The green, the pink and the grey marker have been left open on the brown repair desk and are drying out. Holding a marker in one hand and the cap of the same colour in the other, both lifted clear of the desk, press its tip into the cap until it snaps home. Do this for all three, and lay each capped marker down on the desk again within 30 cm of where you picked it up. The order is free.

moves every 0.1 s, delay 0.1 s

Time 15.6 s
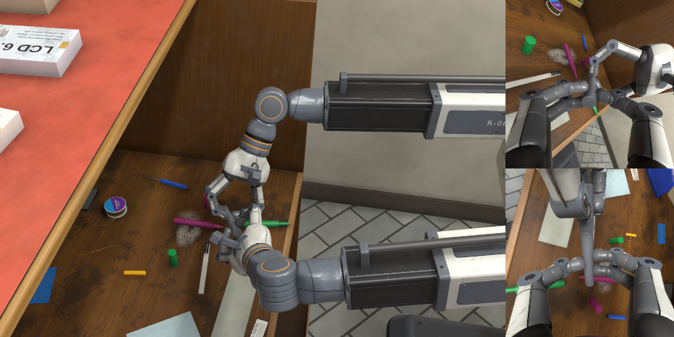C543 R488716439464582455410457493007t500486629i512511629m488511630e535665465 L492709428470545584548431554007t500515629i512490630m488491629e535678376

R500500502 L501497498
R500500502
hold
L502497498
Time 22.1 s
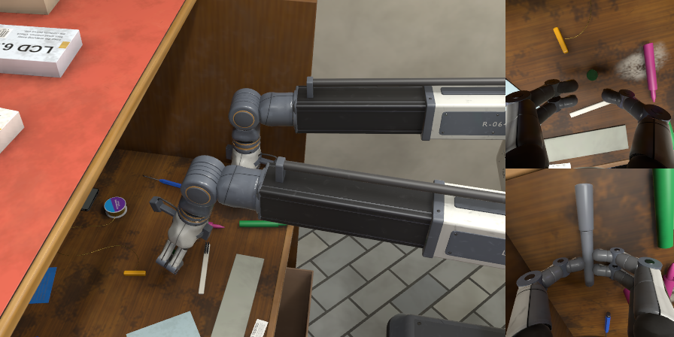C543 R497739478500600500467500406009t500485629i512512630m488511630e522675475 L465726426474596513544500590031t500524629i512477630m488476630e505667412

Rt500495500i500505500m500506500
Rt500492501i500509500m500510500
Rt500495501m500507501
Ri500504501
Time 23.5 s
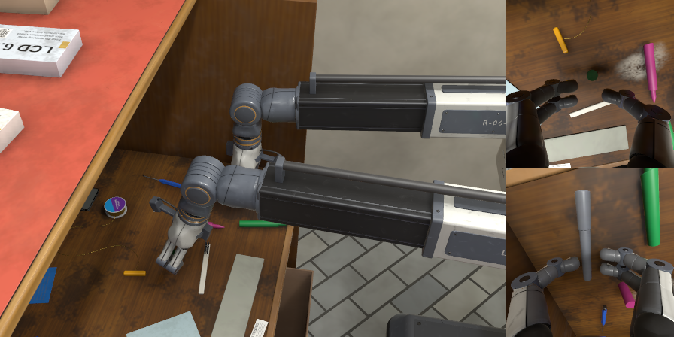C543 R498733475500600500470500405026t500478630i512521631m488521631e524669472 L465726426474596513544500590031t500524629i512477630m488476630e505667411

R514491458500482500500
R515496457500482500500
R512498466500486500500
R508499477500491500500
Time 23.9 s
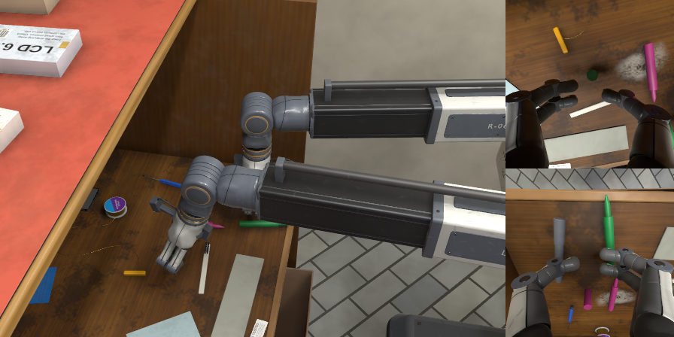C543 R504730458499600500494500400026t500478630i512521631m488521631e530667458 L465726426474596513544500590031t500524629i512477630m488476630e505667412

R504499489500495500500
hold
R501499500
hold
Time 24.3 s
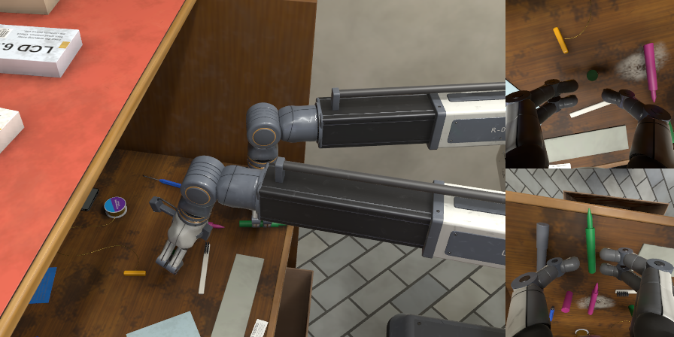C543 R505730454499600500500500400026t500478630i512521631m488521631e531667455 L465726426474596513544500590031t500524629i512477630m488476630e505667412

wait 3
R501502499 L499502502
R501507499 L497506503
R501514499500500499500 L494512505
R501518499 L492515506
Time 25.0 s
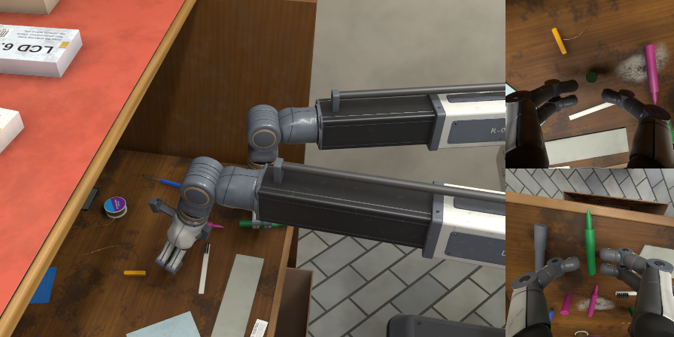C543 R506732454500600500500500400026t500478630i512521631m488521631e531670455 L463728427474596513544500590031t500524629i512477630m488476630e503670413

R500517499 L492514506
R501513499 L494511504
R501507499 L497507502
R501503500 L499503501
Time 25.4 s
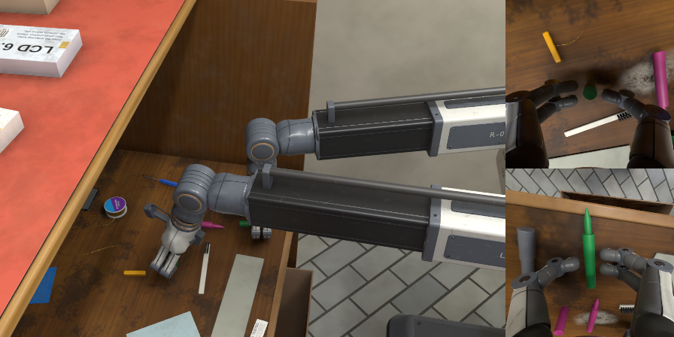C543 R506740454501600500500500400026t500478630i512521631m488521631e531675455 L460735429474596513544500590031t500524629i512477630m488476630e500675414

hold
hold
hold
Rt500505500i500495500m500495500 Lt500494500i500505500m500504500
hold
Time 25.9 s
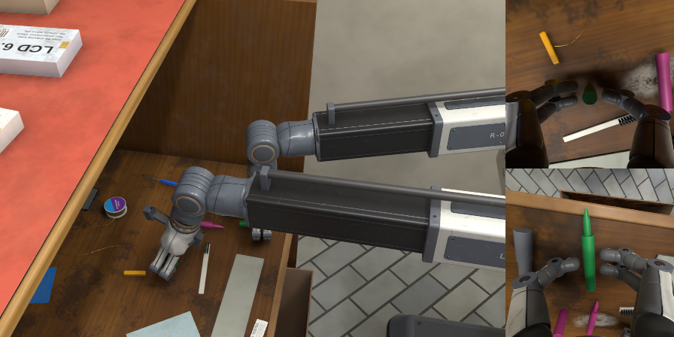C543 R506740453500600500500500400024t500479630i512520630m488520630e531675455 L460735429474596513544500590028t500523629i512478631m488477630e500675414

R501501500i500495500m500495500 Li500505500m500504500
R501501500t500503500i500495500m500495500 Lt500498500i500505500m500504500
Ri500495500m500495500 Lt500498500i500505500m500504500
Rt500503500i500496500m500496500 L500498500500500499500t500498500i500505500m500504500
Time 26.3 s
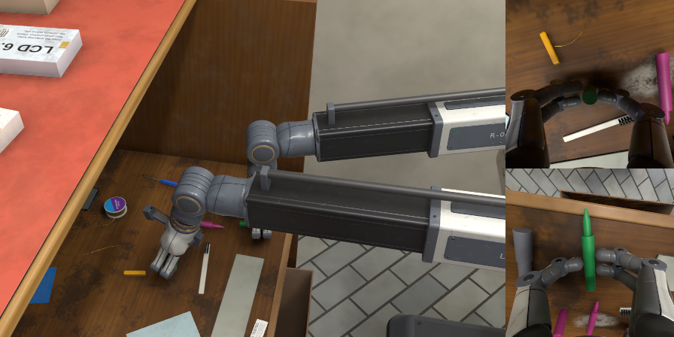C543 R506740453500600500500500400013t500483629i512514630m488514630e531675455 L460735429474596513544500590018t500518629i512485631m488482630e500675414

Rt500501499i500499500m500499500 Lt500497500i500505500m500504501
Rt500506496i500495497m500495497 L501499500t500496500i500504500m500504501
Rt500512493i500491495m500491495 Lt500496500m500505500
Rt500513492i500490494m500490494 Lt500499499i500502499m500501499
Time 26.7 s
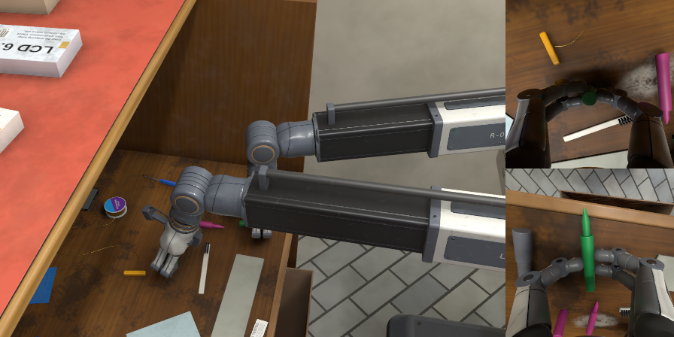C543 R506740453500600500500500400010t500485628i512512629m488512629e531676455 L460735429475596513544500590010t500515630i512488631m488487631e500675415

Rt500513493i500489495m500489495 Lt500495496i500506497m500504497
Lt500492494i500508495m500507495
R501497500 L500496500i500507496m500506497
R500493500i500489495 L500492500t500492497i500507497m500507497
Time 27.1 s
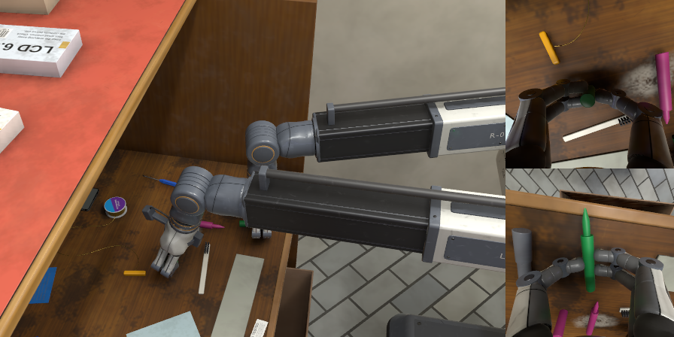C543 R506740453500600500500500400009t500485628i512512629m488512629e531676455 L460735429475596513544500590008t500514628i512490630m488487630e500675415

R499484500499502500500 L502485500501500500500t500493497
R498474500498505500500 L504476500502500500500
R495471500495512498500 L508470500507499500500t500494497
R490474499491522497500 L515468500513497499500i500505497m500506497
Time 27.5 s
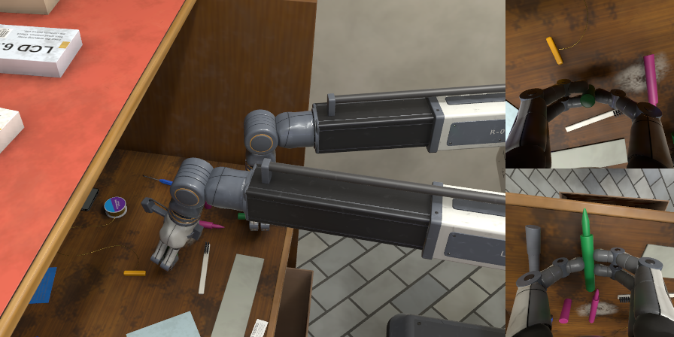C543 R504731453501600496491496400009t500485629i512512629m488512629e529668457 L461726430475595517544496590008t500514629i512491630m488487630e501667412

R485478499488529496500 L521470500518495498500
R484480499487532495500 L525472501522494498500t500495498i500505498
R484481499487533495500 L528474501524494498500
R485482499486533495500 L529474501524494498500t500494497i500506497
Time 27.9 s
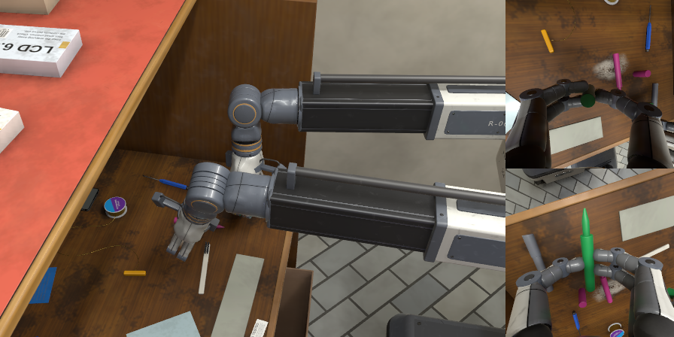C543 R497723452502597478448482417009t500485629i512512629m488512629e521662465 L471714431474587543536468587008t500514629i512490630m488488631e512662400

R485482498486533495500 L528474501524494498500m500507496
R485482499486533495500 L528475501525494498500t500493496
R485482498486533496500 L528476501525494498500t500492496i500507496m500508496
R486482498487532496500 L528476502524494498500
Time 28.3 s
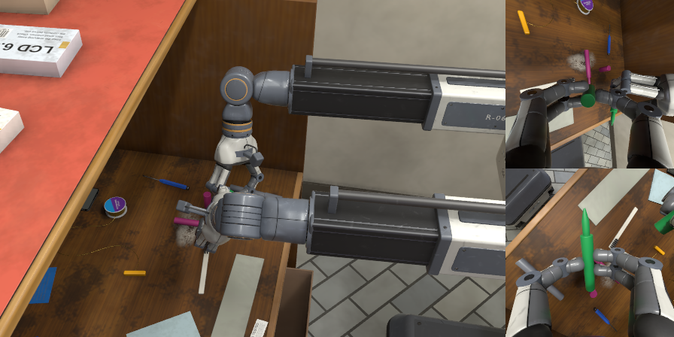C543 R490715451494591459414474456009t500485629i512512629m488512629e519659474 L483704432471567568527438573008t500514629i512491630m488488630e526663387

R488485498489528496500 L524479501520495498500i500507497
R491489499491521497500 L517485501514497499500
R495493500494512498500 L510491501509498500500t500494497i500505498m500506497
R499496500 Lt500496498m500505497
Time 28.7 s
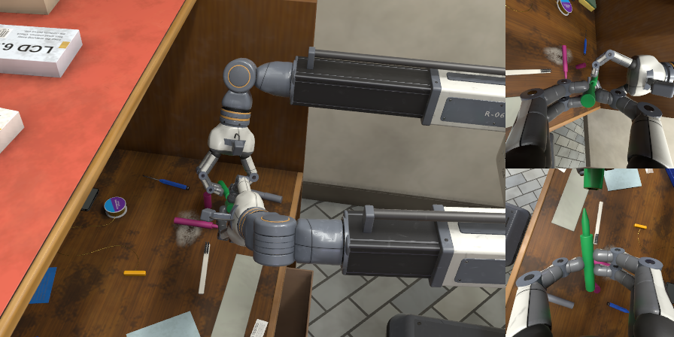C543 R486711450484586451404476489009t500485629i512512629m488512629e521658478 L491697433468551580522422559007t500514629i512491630m488488631e535665382

R501498499500501501500 L502498500i500504498
hold
R501498500500500500500 Lm500505498
hold
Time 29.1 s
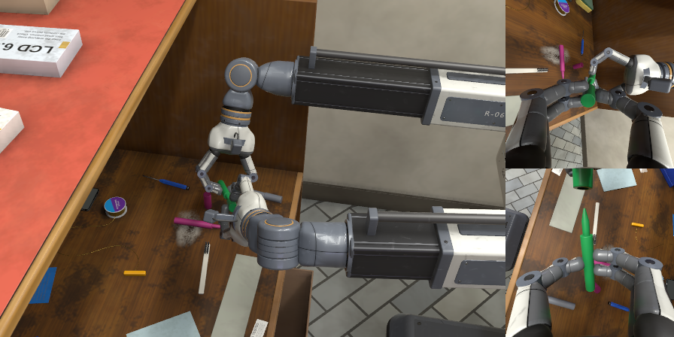C543 R485710450483585451404475490009t500485629i512512629m488512629e521658477 L491697433468550580522422558008t500514629i512491631m488488631e536665382

hold
hold
R502498497 L501500500502499501500
R502497495 L501501500503498502500
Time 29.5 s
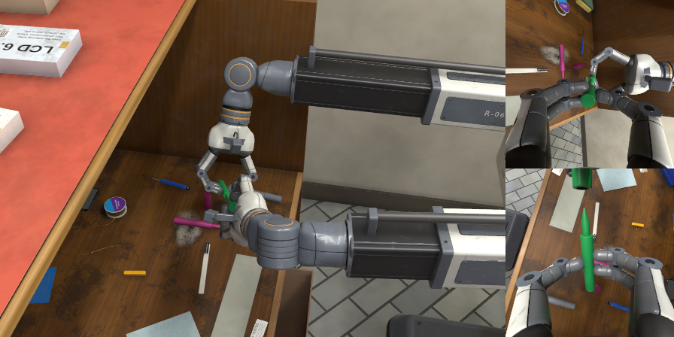C543 R486710450484585451404476490009t500485629i512512629m488512629e521658477 L491697433467549580522421558008t500514629i512491631m488488631e536666382

R502496495 L502502500503497502500
R502496496 L502501500503496502500
R502497497 L501500501
L501499500501499501500
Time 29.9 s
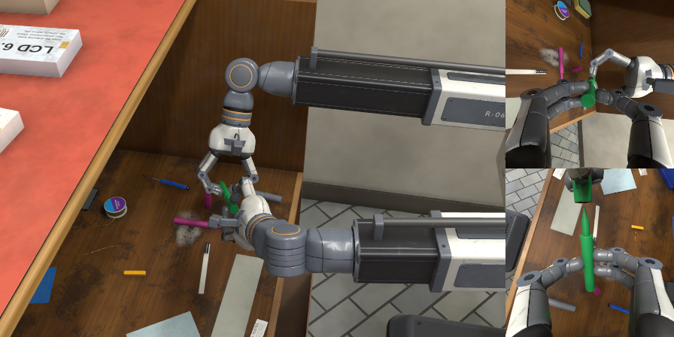C543 R486709448484585451404476490009t500485629i512512629m488512629e521657476 L491698433462545581522420555008t500514629i512491631m488488631e539669382

R501498500
hold
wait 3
R501498499
R501498498
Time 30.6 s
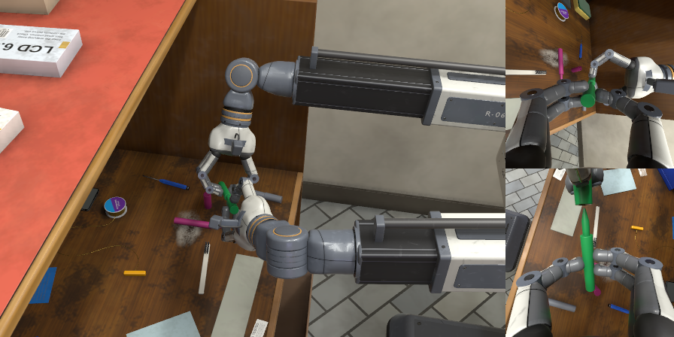C543 R486709448484585451404476490009t500485629i512512629m488512629e521657476 L491698433462545581522419555008t500514629i512491631m488488631e539669382

R502496495
R503495493
R503496495 Lt500497499
hold
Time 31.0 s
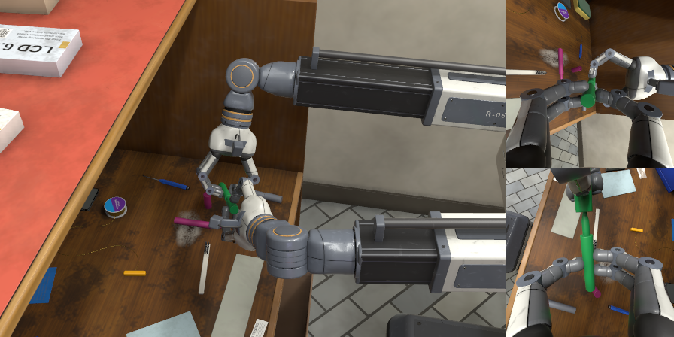C543 R487708446484585451404476490009t500485629i512512629m488512629e522656474 L491698433462545581522419555008t500514629i512491631m488488631e539669382

hold
R501498499 Lt500495498i500505498m500505497
L501499501t500492496i500508496m500508495
R501498499 L500499502t500490495i500509495m500509494
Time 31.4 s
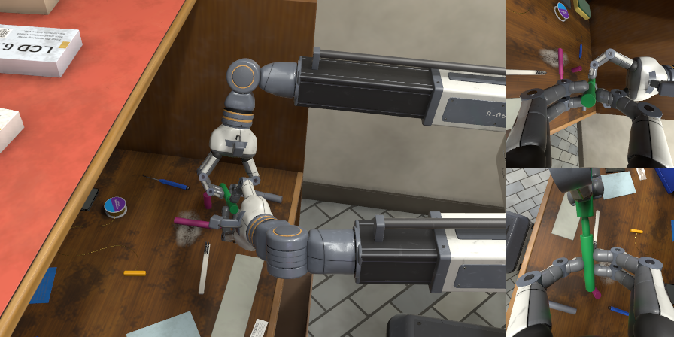C543 R487708446484585451404476490009t500485629i512512629m488512629e522656474 L491698433462545581522419555007t500514629i512491631m488488631e539669382

R501497498 L500500503t500489495i500509495m500510494
R502497496 L500500503
R502497496 L501500503
R502496496 L500501503t500490494
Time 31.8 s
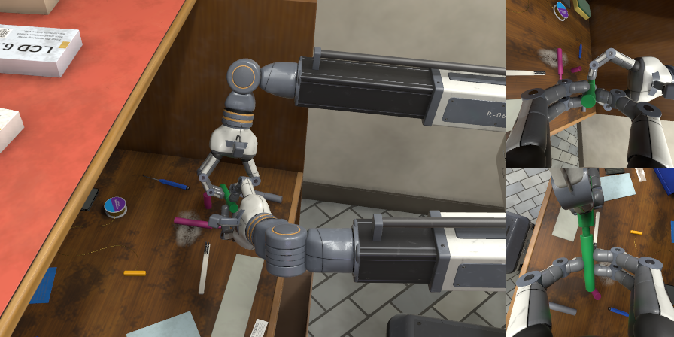C543 R487708444484585451404476490009t500485629i512512629m488512629e522656473 L490698434462545581522419555007t500514630i512492630m488488631e539669383

R502496496 L500501504
R502497496 L500501504
R502496496 L500501504t500489494i500509495m500511493
R502496495 L500501505t500488493i500510494m500512492
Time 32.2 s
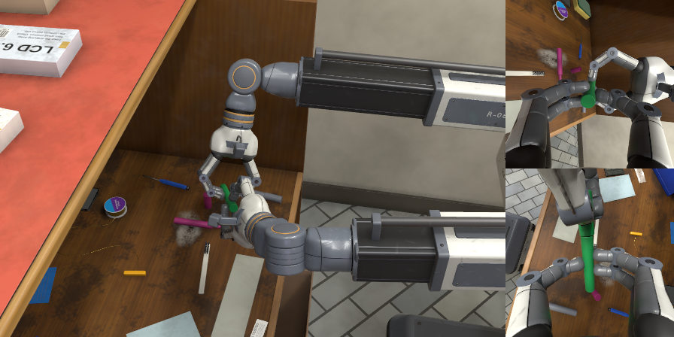C543 R487707444483586451404476490009t500485629i512512630m488512629e523655472 L490699435462545581522419555007t500514629i512491630m488488631e538670384

R502496494 L500501505t500486493i500511494m500514492
Lt500486492i500512493
R502496496 L501501504
R502497497 L501500503
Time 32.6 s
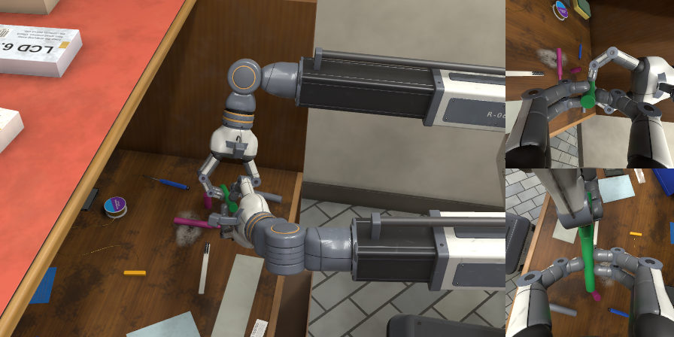C543 R487707444483586451404476490009t500486629i512512630m488512630e523655472 L490699435462545581522419555007t500513629i512492630m488487630e538670384

R502498499 L501499501
R501499500 L501499499
R501499501 L501498499
R501500502 L501498499t500487493i500510494m500513492
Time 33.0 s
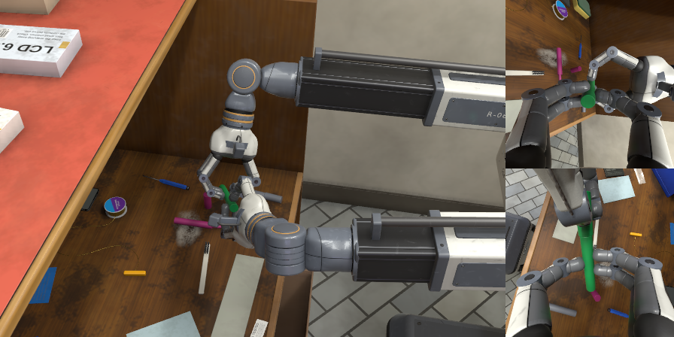C543 R487707444484585451404476490009t500486629i512511630m488512630e522655472 L490699435462545581522419555007t500514629i512492630m488488631e539670383

Lt500490495i500508496m500511494
Lt500489494m500511493
Lt500488493i500510495m500513493
Lt500486491i500511493m500514491
Lt500489494i500509495m500511494
Lt500496498i500503498m500504498
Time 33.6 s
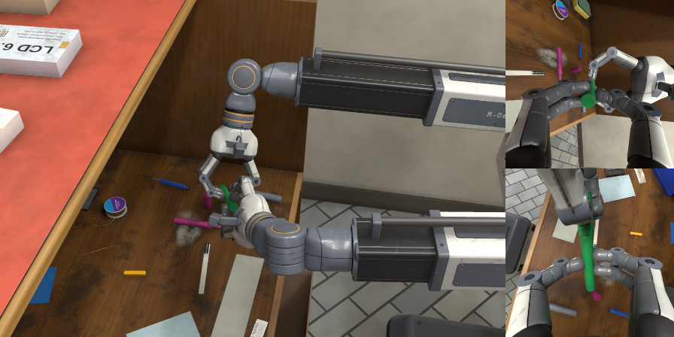C543 R487707444484585451404476490009t500486629i512511630m488512630e522656472 L490699435462545581522420555007t500514630i512492631m488488631e539670383

L501498498t500501500i500499500m500499500
Lt500502500i500498500m500498500
Lt500504500i500497500m500496500
Lt500504500i500496500m500495500
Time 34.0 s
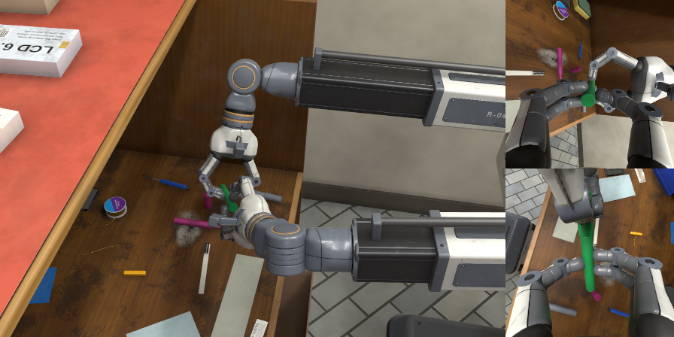C543 R487707444484585451404476490009t500486629i512511630m488512630e523656472 L490699435462545581522419555011t500516630i512489631m488487631e539670383

Lt500510500i500488499m500490499
Lt500507500m500493499
Lt500504500
Li500497500
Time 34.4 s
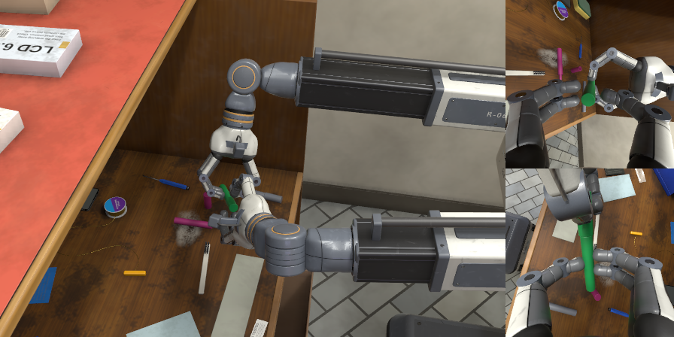C543 R487707444484585451404476490009t500486629i512511630m488512630e522656472 L490699435462545581522419555029t500524630i512478630m488478631e539670383

hold
L501498500
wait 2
L501498499
R500499502 L502497497
R500501505 L502495494
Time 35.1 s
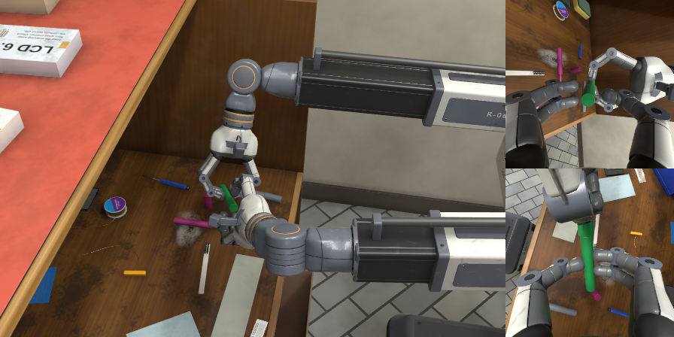C543 R487707444484585451404476490009t500486629i512511630m488512630e522656472 L490699434462545581522419555030t500524630i512478630m488477631e539670383

R500504509501499500500 L503492489
R501508511503496500500 L503490485
R504513510508490500500 L501490486
R508518508514484500500 L499492490
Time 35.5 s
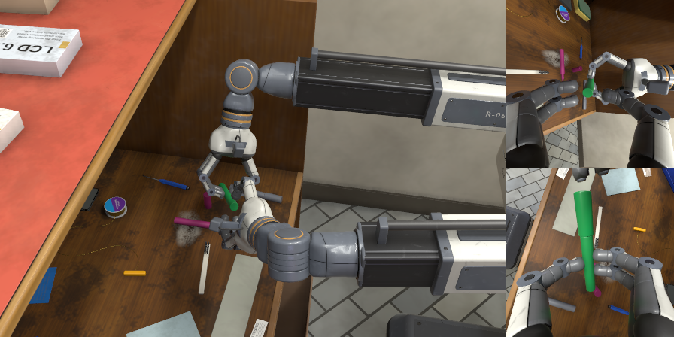C543 R487712449487588454405476482009t500486629i512511630m488512630e521658474 L491695429462545581522420555030t500524630i512478630m488477631e539667378

R512523505518478500500
R515525504521475500500 L501498499
R516526504522474500500
R516526503521474500500
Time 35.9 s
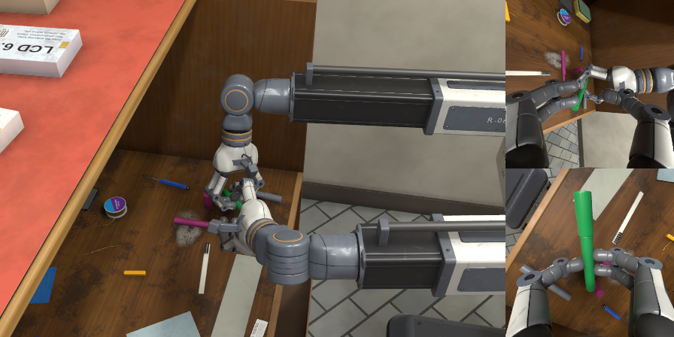C543 R493723451498598479418487444009t500486629i512511630m488512630e520663464 L491695428462545581522420555030t500524630i512478630m488477631e539666378

R513527502517479500500
R510527501513485500500
R506524501508491500500
R503520500
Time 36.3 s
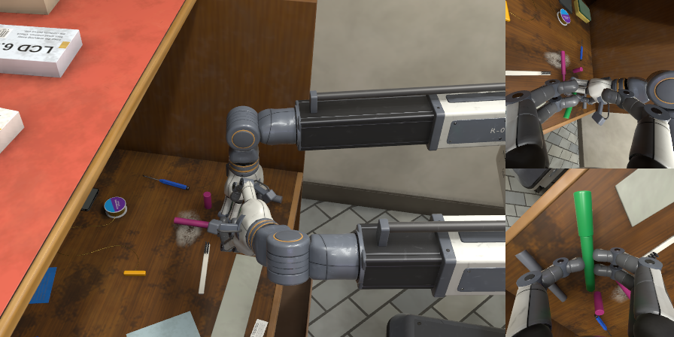C543 R497735453501600498434500425009t500486629i512511630m488512630e522671455 L491695428462545581522420555030t500524630i512478630m488477631e539666378

R501512500
R500506500
hold
R501499500
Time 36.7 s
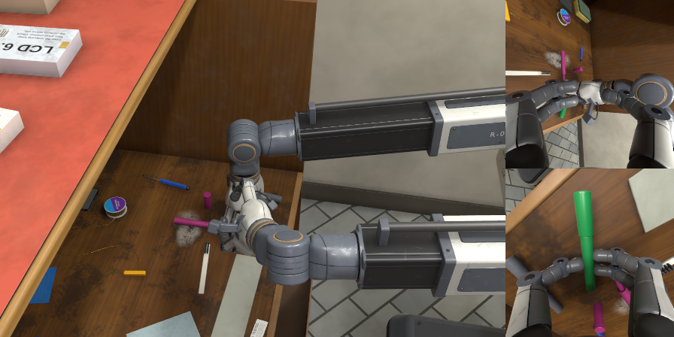C543 R497739453501600499434500425009t500486629i512511630m488512630e522675455 L491695428462545581522419555030t500524630i512478630m488477631e539666377

hold
hold
Rt500510495i500492496m500492496
Rt500503498i500497499m500497499
Rt500499500i500501500m500501500
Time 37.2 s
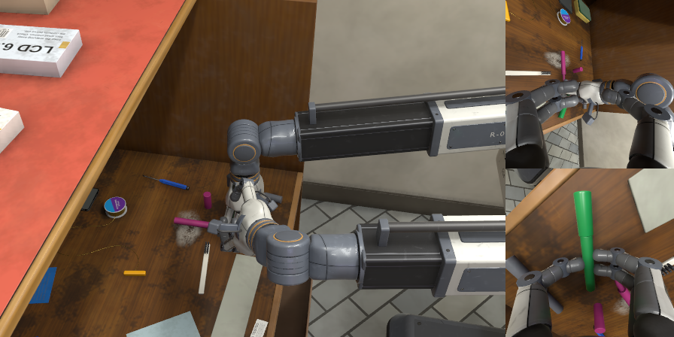C543 R497739453501600499434500425009t500485629i512512630m488512630e522675455 L491695428462545581522419555030t500524630i512478630m488477631e539666378

Rt500498500i500502500m500502500
Rt500497500i500503500m500503500
Rt500496500i500504500m500504500
Rt500495500i500507500m500507500
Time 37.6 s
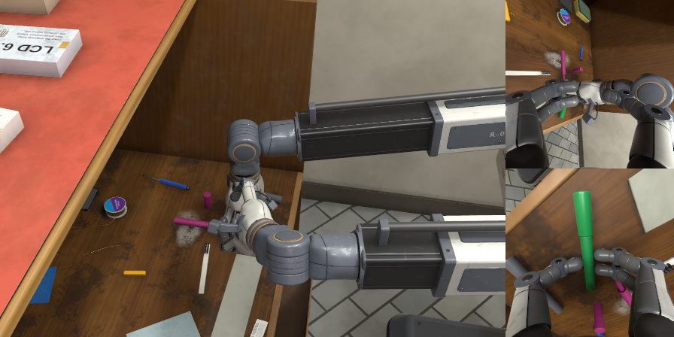C543 R497739453501600499434500425016t500481629i512515630m488515630e522675455 L491695428462545581522419555030t500524630i512478630m488477631e539666378

hold
hold
hold
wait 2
R501498501
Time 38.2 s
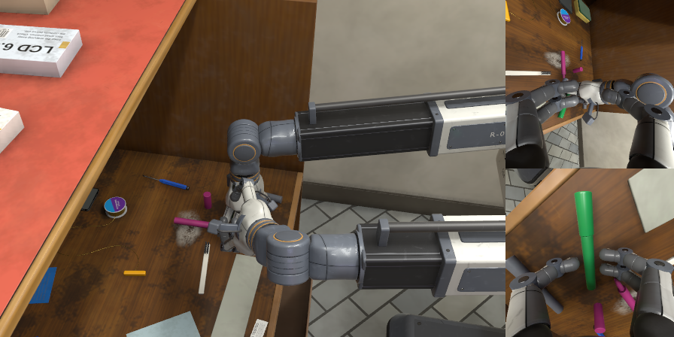C543 R497739453501600499434500425026t500478629i512521630m488521630e522675455 L491695428462545581522419555030t500524630i512478630m488477631e539666378

R501496501
R502492501
R503483501 L500501503498502501500
R506476503500499501500 L498505508494503501500
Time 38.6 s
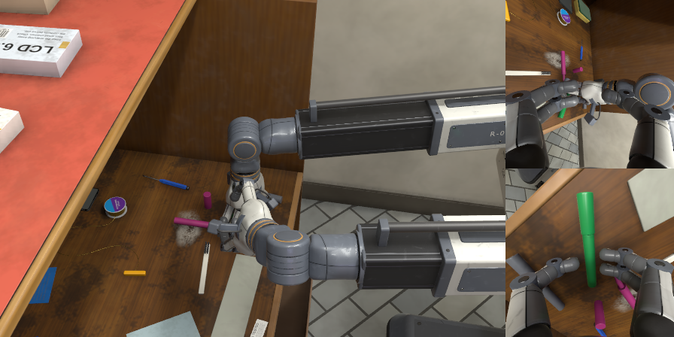C543 R498736453501600499434500425026t500478629i512521630m488521630e523672455 L491695428463546581523420556030t500524630i512478630m488477631e539666378

R514476510501497502500 L495512518487506502500
R525479518501494502500 L493518527481509504500
R534484525501492502500 L491522532477511504500
R540487529501491503500 L491524534475512504500
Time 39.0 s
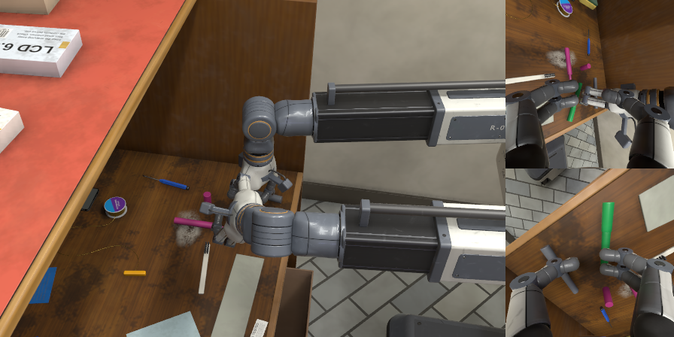C543 R507727460498600500440499420026t500478629i512521630m488521630e534665460 L488703438470563571534437570030t500524630i512478630m488477631e531664391

R541489529501490504500 L490524535475512505500
R539491527501490503500 L490525535475511505500
R530493521501493502500 L491525535475511504500
R520495514501496502500 L492524534476511504500
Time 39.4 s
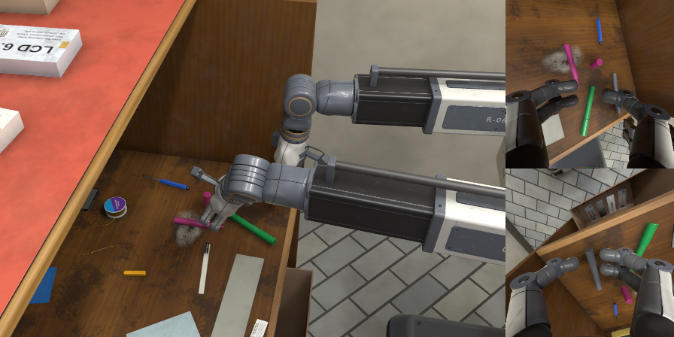C543 R522724471493600500452497412026t500478629i512521630m488521630e552662469 L483715452476584548550468581030t500524630i512478630m488477631e522664415

R510496507501498501500 L492523532477511504500
L492521530479510504500
R500499500 L494516523484507503500
L497510515489505502500
